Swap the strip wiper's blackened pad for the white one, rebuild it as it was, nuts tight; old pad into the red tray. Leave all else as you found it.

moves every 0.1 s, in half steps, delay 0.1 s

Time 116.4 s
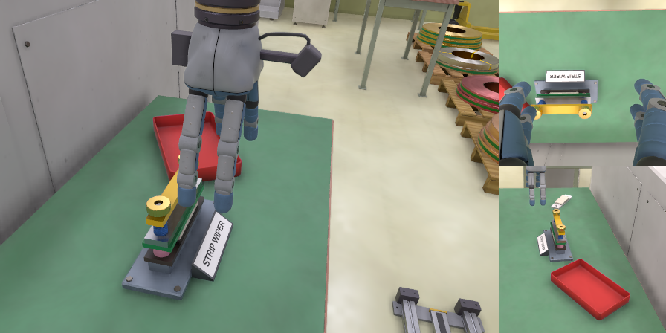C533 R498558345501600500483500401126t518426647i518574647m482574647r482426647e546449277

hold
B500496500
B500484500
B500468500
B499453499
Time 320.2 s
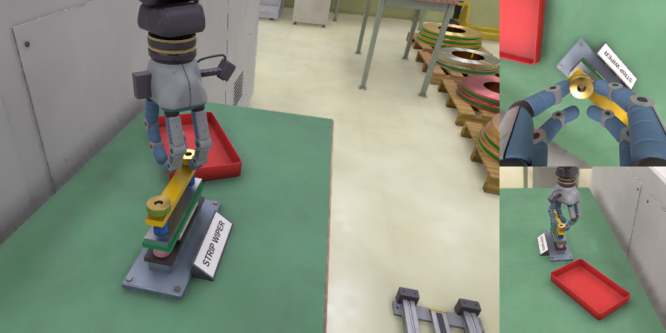C533 R480576373500600500557500418025t519479647i518520647m482513645r482486645e536457322

R498500502500520500500t501500500i500500499r500504499
R496500504500536500500t500499500i500501500m500498499
R497500508500560500500t500499500m500500499r500500499
R498500514498586500500t500499500i500501500m500502500r500498500
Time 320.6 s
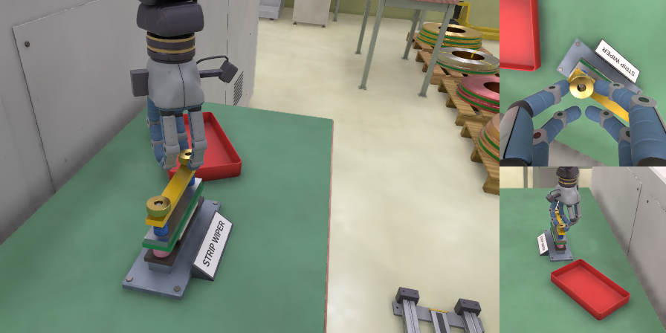C533 R479576374500600500536500407029t519477647i518522646m482510643r482490644e535457323

R500500516498604500500t500495500i500505500m500506501r500494500
R500500516500612500500t500493499i500508500m500514502r500486502
R504500516500614500500t500495499i500506500m500514502r500486502
R508500515500614500500t499499499i500503500m500512502r500488502
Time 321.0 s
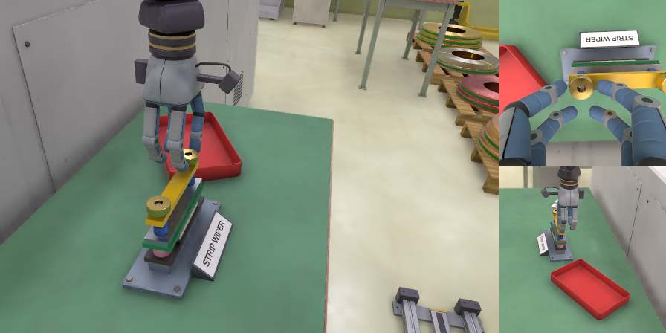C533 R479576377500600500462500408041t519471647i518528647m482521645r482479645e535458324

R512500515498614500500
R512500513498612500500r500496501
R515502510500612500500m500502501
R517502504500614500500
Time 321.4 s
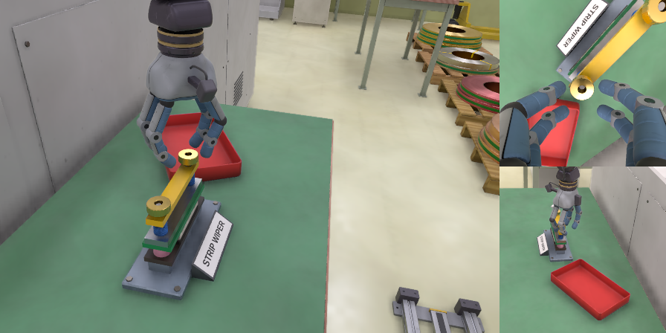C533 R481576380500600500412500453040t518472646i518528647m482527646r482473646e536458326

R518500502498614500500
R516500500498614500500
R516500496498612498500
R515500492500612498500
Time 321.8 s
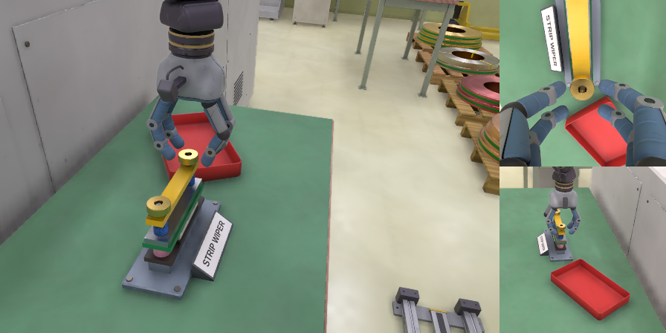C533 R485576380500600500405500531040t518472646i518528647m482528647r482472646e538457326

R513500488500614500500
R511500487500614500500
R507500489498590500500
R503500494498548500500
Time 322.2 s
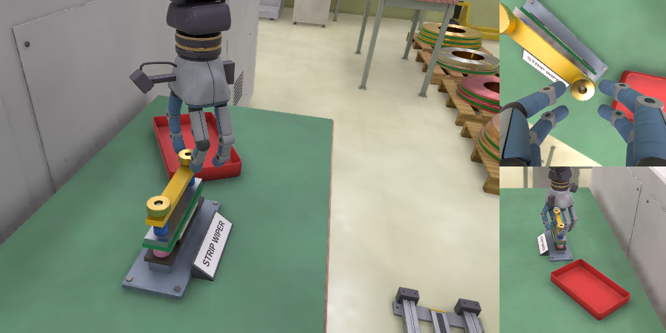C533 R487576378500600500460500592040t518472646i518528647m482528647r482472646e540456324

R502500498500514500500
hold
hold
Rt500503500i500497500m500496500r500503500
Rt500506500i500493500m500493500r500507500
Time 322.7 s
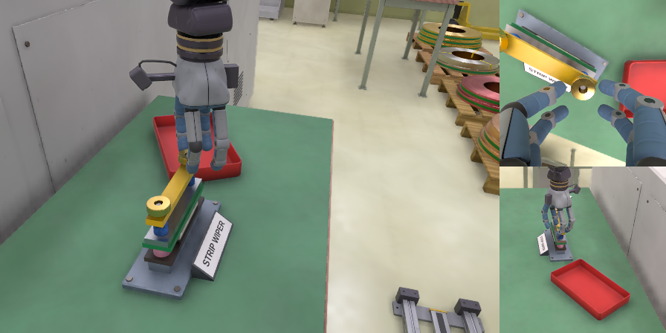C533 R488576377500600500465500594039t518472646i518528647m482528647r482473646e540456324

Rt500509500i500495500m500495500r500504500
Rt500504500i500495500m500495500r500505500
Rt500504500i500495500m500495500r500504500
Rt500499500i500499500r500504500
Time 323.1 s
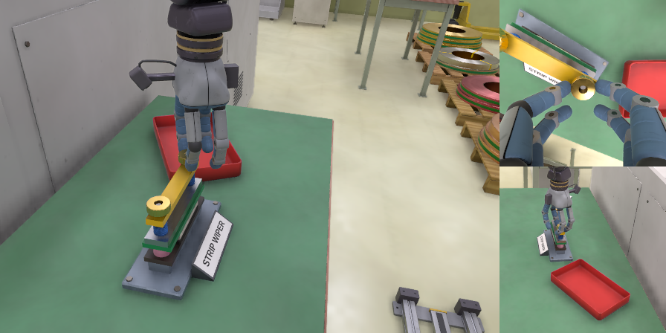C533 R488576377500600500465500594028t518479646i518523647m482521647r482479646e540456324

Rt500502499i500496499m500497499r500503499
Rt500507498i500490496m500492497r500508497
R500500500t500512496i500484494m500487494r500513495
Ri500483494m500487495r500512495
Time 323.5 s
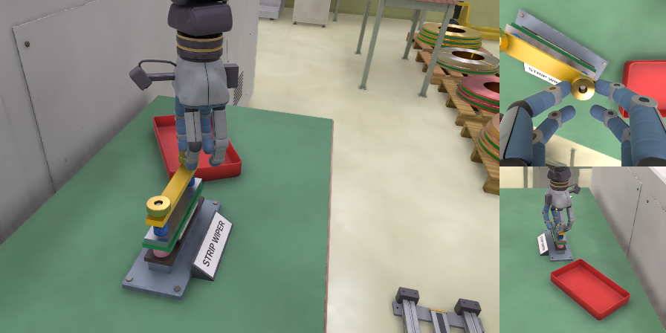C533 R487576377500600500465500594025t518480646i518521646m482513644r482486644e540456324

R500498500500494500500t500512496i500483494m500491497r500509497
R500498502500486500500i500482494
R498500504500470500500
R497500508500450500500
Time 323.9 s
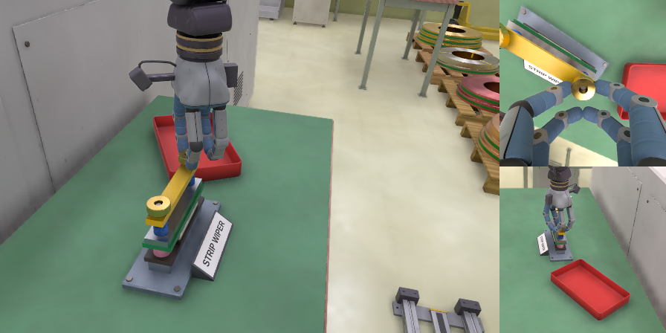C533 R487576378500600500456500590024t518481646i518521646m482506642r482493642e540456324

R493498509500426500500
R489498511502404500500
R485500510502388502500
R483500508500382502500
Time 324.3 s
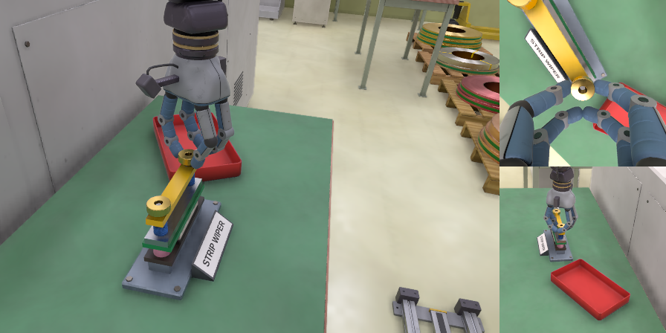C533 R485576379500600500412500547023t519481646i518520646m482506642r482493642e538457325

R485500506500382500500i500485494
R482500502502382500500
R482498500502382502500i500486496m500499500r500501500
R482498498502382502500
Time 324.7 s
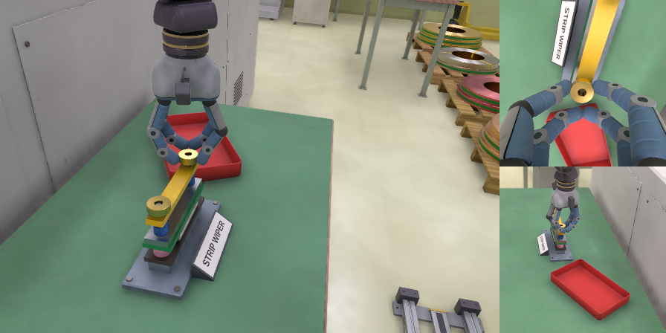C533 R482576379500600500405500468023t519480646i518519646m482506642r482493642e536458325

R483500494502382500500t499511497i501487496
R485500490502382500500t499510497i501487496m500499500r500501500
R488500485500382500500i501488496m500501500r500499500
R490498485500382502500t499509497i501490497m500502501r500498501
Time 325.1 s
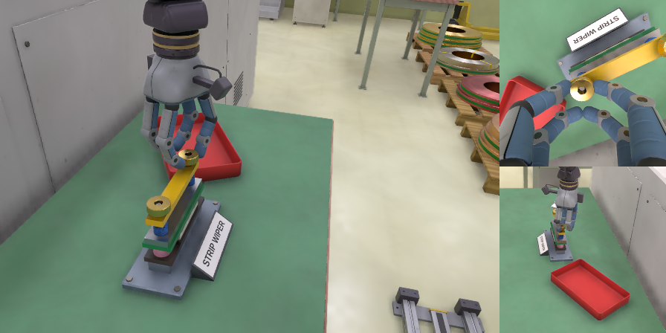C533 R480576378501600500450500414024t519480647i518519646m482507642r482492642e535458325

R494500483500382502500t499508497i501492497m500503501r500497501
R502500482502382502500t499507498i501493498m500504502r500495502
R500500484502396500500i502492498m500503501r500497501
R505500487500416500500t499506498i502494498m500504501r500496501
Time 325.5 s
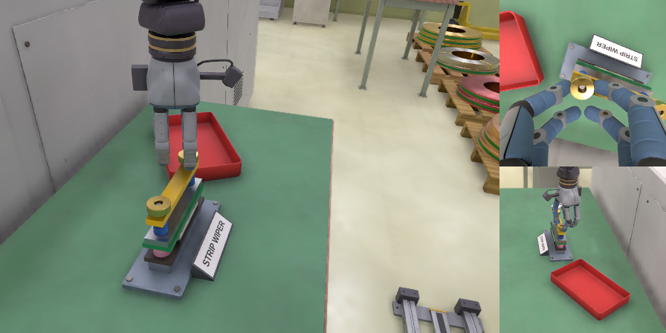C533 R479576374500600501536501407025t519479647i518521647m482510644r482488644e536457323

R503500490500444500500t499506498i502494498
Ri502495499m500503501r500497501
R500500498i502494498m500501500r500499500
R500500500500500500500t500509497i502492498m500497499r500503499
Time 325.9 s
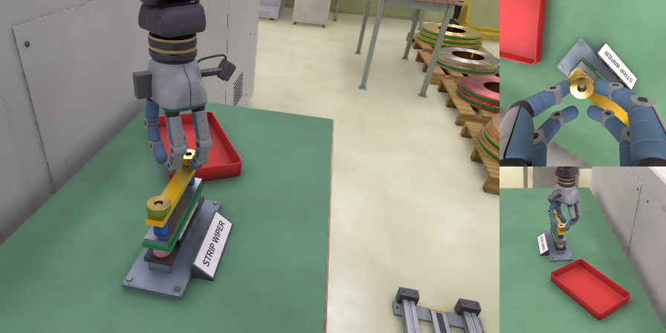C533 R480576373500600500558500419025t519479647i518520646m482513644r482486644e536457322

Rt500510496i502490496m500495498r500505498
Rt500511496i502488496m500494498r500507498
R500500500500504500500t500506498i501494498m500498499r500502499
R500500500500510500500t500499500i500500501m500503501r500496501
R498500502498520500500i500501500m500505501
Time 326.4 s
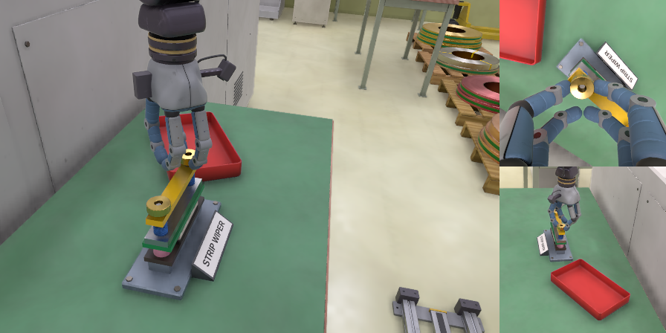C533 R480576373500600500557500418025t519479647i518520646m482508643r482491643e536457322

R496500504498534500500t500499500i500501500m500505501r500495501
R497500508500560500500i500502500m500504501r500496501
R497500512500588500500t500499500m500503501
R500500516500608500500t500495500i500505500m500506501r500494501
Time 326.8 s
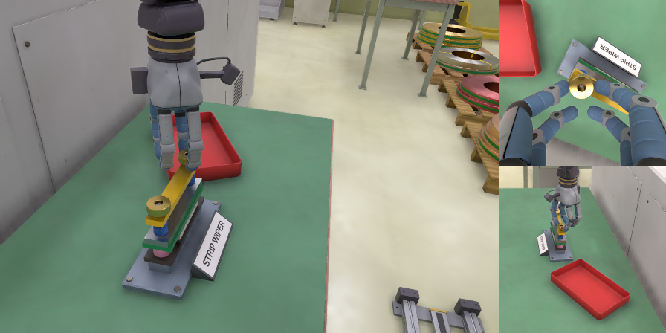C533 R479576375500600500519500402029t519477647i518522647m482514644r482485644e536457323

R500500518498614500500t500493500i500506500m500511502r500490502
R504500518498616500500t500495500m500511502r500490502
R508502517498616498500t500499500m500509502r500492502
R512500513498616498500m500505501
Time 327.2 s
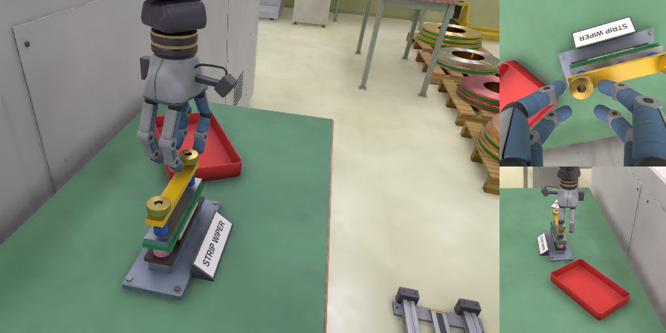C533 R480576378500600500442500418041t519471647i518528647m482525646r482475646e535458325

R513500511500616500500m500503500r500497500
R515500508500616500500
R517500506500616500500
R518500502498616500500
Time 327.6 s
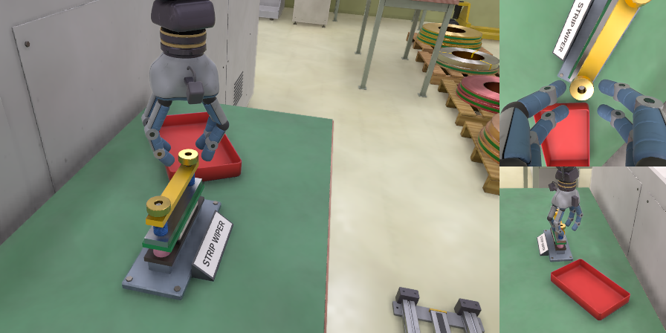C533 R483576380500600500401500486040t519472647i518528647m482528646r482472646e537458326

R518500498498616500500
R515502494498616500500
R515500490500616498500
R513500488500616498500
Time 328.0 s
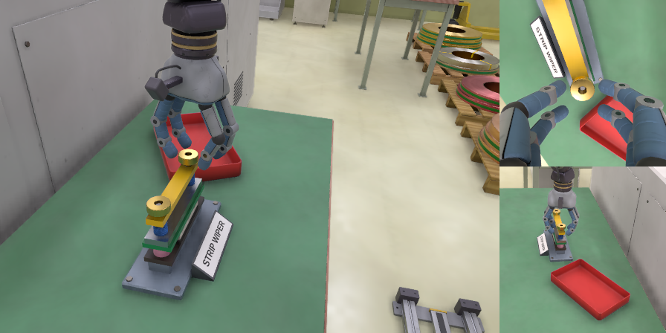C533 R486576379500600500422500562040t519472647i518528647m482528646r482472646e539457325

R511500487500616500500
R506500485498616500500
R504500483498616500500
R500500482498616500500
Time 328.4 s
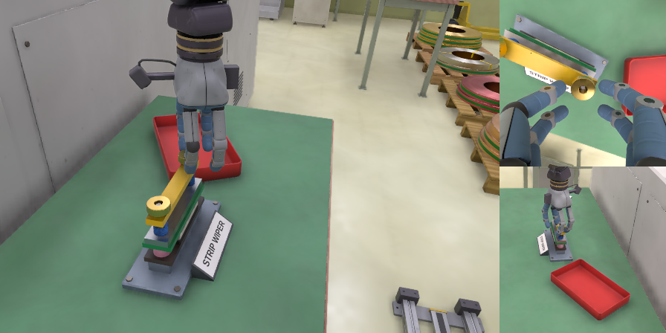C533 R488576376500600500491500600040t519472647i518528647m482528646r482472646e540455323

R498500482500616500500
R494500485500616500500
R490500485500616500500
R486500487498616500500
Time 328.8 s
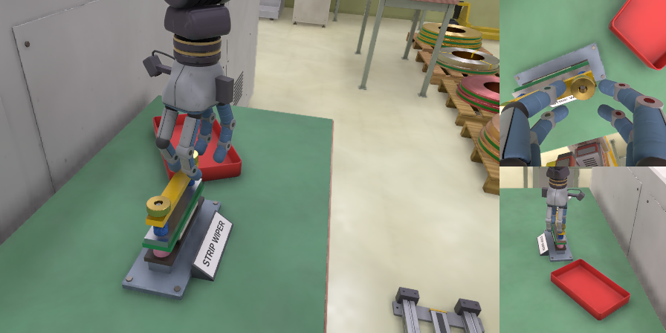C533 R487576373500600501566500575040t519472647i518528647m482528646r482472646e540455321

R485500490498616500500
R485500494498616500500
R483500496498616500500
R482502500498616498500
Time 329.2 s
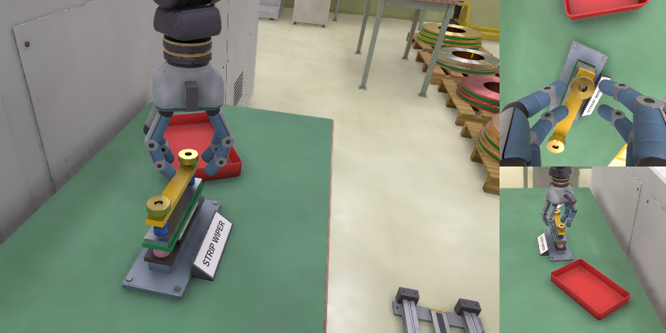C533 R483576371499600500600501503040t519472647i518528647m482528646r482472646e538455321

R482500504500616498500
R487500506500592500500
R494500503500548500500
hold
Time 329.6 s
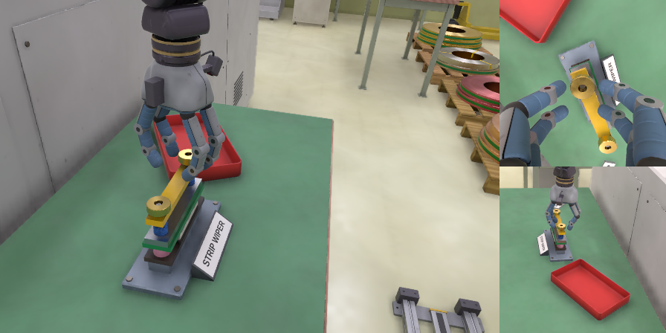C533 R481576372500600500584500446040t519472647i518528647m482528646r482472646e537456321

R500500500
hold
Rt500504500i500496500m500497500r500503500
Rt500506500i500495500m500493500r500507500
Ri500495500m500495500r500506500
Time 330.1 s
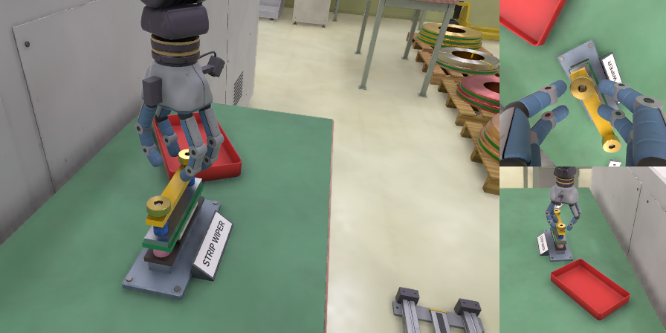C533 R481576372500600500583500445034t519475647i518526647m482526646r482474646e537456322

Rt500506500i500495500m500495500r500505500
Rt500505500i500495500m500495500r500505500
Rt500502499i500498499m500498499r500501499
Rt500506498i500492498m500493498r500507498
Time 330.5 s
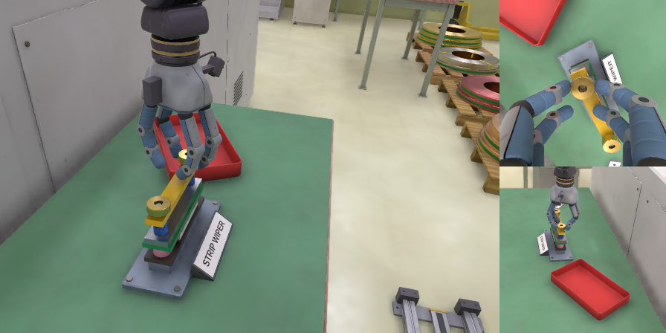C533 R481576372500600500584500445027t519479647i518522647m482520646r482480646e537456322

Rt500510496i500486495m500488496r500512496
Rt500512495i500484494m500486495r500514495
Rm500490496
R500500498500496500500t500513496i500483494m500493498r500507498
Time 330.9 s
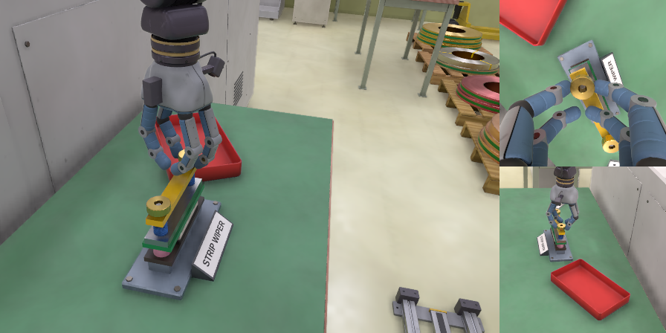C533 R481577372500600500584500445024t519480646i518520646m482507642r482493642e537456322

R502500498500486500500m500497499
R504498498500470500500
R508498497500450500500
R512500497500426500500t499511496i500486495m500500501r500499500
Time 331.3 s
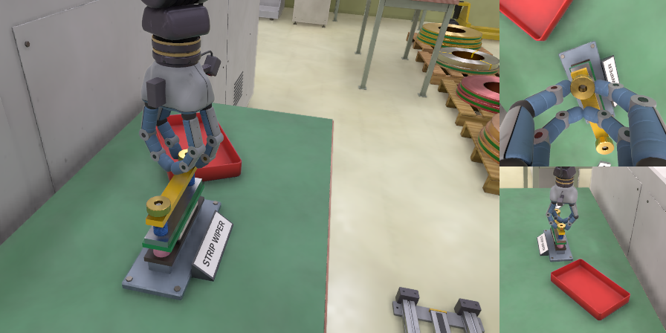C533 R482576372500600500593500463024t519481647i518520646m482507642r482494642e537456321

R516500498500402502500t499509497i500488497m500502501r500497501
R518500500502388502500t499508498i500490498m500504502r500496502
R518500502502382500500t499507498i500491498r500496502
R517500506502382500500t499506498i500493498m500505502r500495502
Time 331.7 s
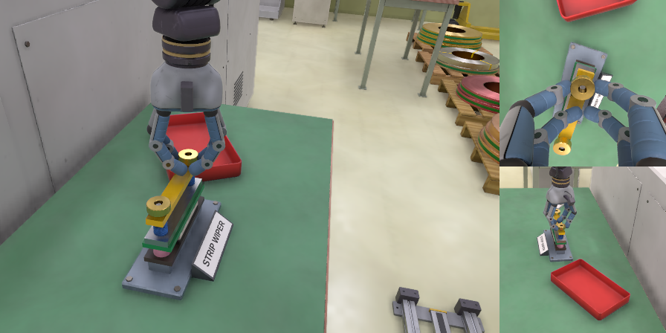C533 R484576371500600500597500524025t519480647i518521647m482509643r482491643e539455321

R513500511500380500500t499505498i500493498m500505501r500495501
R512498513500380500500t500504499i500494498m500505501r500496501
R508500517502382500500
R506500517502382500500t500506498i500490497m500498500r500502500
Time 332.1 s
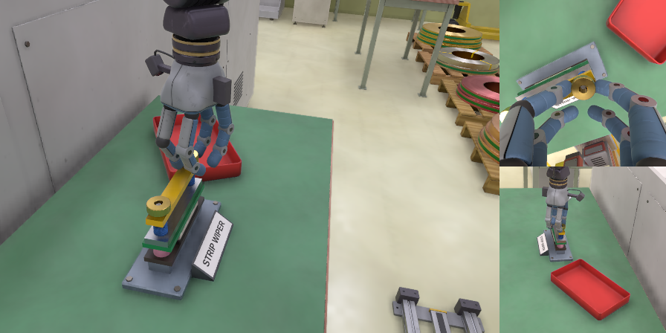C533 R487576374500600500538500592025t519480647i518522647m482515645r482486645e540455322

R502500518500382500500t500508497i500487496m500495498r500505498
R500500518500380500500t499507498i500489497m500496499r500503499
R498500516500382500500t499508498r500502499
R492500515502382500500t499504498i500494498m500503501r500497501
